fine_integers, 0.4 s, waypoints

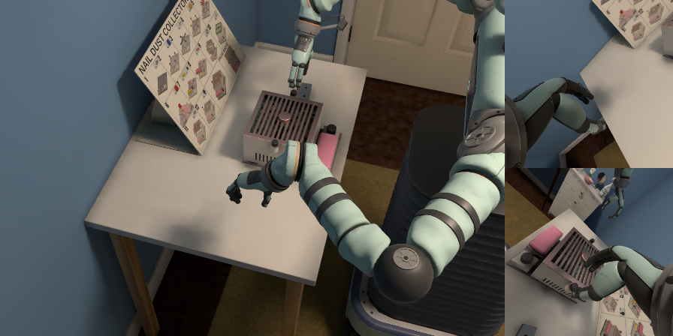R 495 -97 172, 0 1 -100, 16 99 1, 44, tips 13 11 105, 20 68 106, 5 68 105. L 511 305 169, -1 -1 -100, -100 -2 1, 45, tips 13 -11 105, 20 -68 106, 6 -68 105. Base. Camera 324 983 1166, 16 -60 -78, -96 -27 1
49513,-9697,17218,2548,31273,87,4410,1291,1104,10492,2022,6754,10555,524,6793,10523,51126,30512,16908,22354,-21943,-34,4464,1287,-1066,10463,1962,-6794,10569,589,-6787,10548,0,0,0

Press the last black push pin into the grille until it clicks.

48619,-19412,18229,2523,31325,29,4453,1300,1077,10492,2020,6776,10556,518,6778,10518,51124,30459,16914,22363,-21945,-52,4508,1294,-1009,10462,1957,-6789,10571,585,-6793,10544,15,-1,-1
